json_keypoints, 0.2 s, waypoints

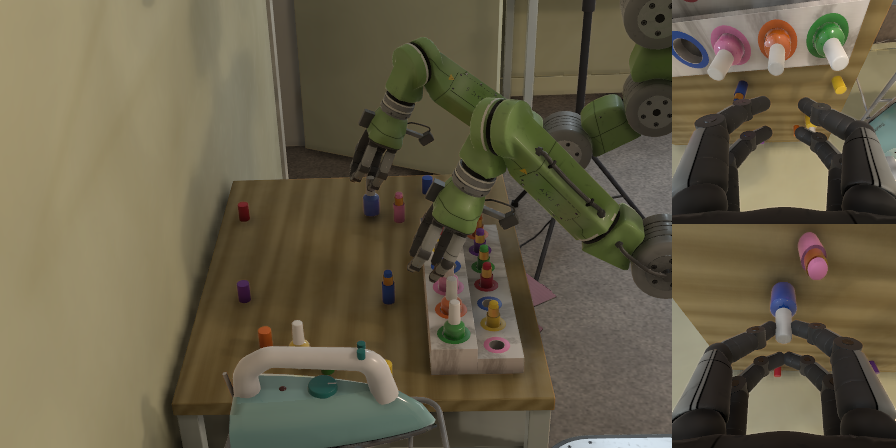R 583 -249 84, 43 4 -90, -9 100 0, 11, tips 18 -13 146, 18 13 146, -18 5 143, -18 -5 143. L 480 136 145, 42 -5 -90, 12 99 0, 28, tips 18 22 146, 18 -22 146, -18 -21 146, -18 21 146. Base. Camera 530 1343 946, 6 -85 -52, -100 -4 -5
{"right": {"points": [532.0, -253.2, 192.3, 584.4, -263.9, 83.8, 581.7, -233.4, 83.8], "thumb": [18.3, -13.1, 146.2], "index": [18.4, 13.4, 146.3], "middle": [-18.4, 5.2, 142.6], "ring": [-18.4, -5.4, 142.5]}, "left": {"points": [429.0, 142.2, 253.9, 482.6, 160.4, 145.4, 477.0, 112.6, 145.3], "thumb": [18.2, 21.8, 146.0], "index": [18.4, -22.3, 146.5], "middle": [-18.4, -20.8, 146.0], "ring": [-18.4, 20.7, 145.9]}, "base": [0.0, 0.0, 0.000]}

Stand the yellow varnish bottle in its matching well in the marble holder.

{"right": {"points": [521.0, -230.3, 221.4, 572.9, -235.9, 112.8, 571.1, -216.0, 112.8], "thumb": [18.3, 5.9, 136.2], "index": [18.4, -14.6, 131.3], "middle": [-18.4, -12.8, 132.6], "ring": [-18.4, 12.6, 132.6]}, "left": {"points": [469.1, 153.0, 250.2, 522.9, 171.2, 141.7, 516.8, 122.6, 141.6], "thumb": [18.2, 22.7, 147.0], "index": [18.4, -23.0, 146.6], "middle": [-18.4, -21.3, 146.0], "ring": [-18.4, 22.7, 146.9]}, "base": [-0.1, 0.2, 0.000]}
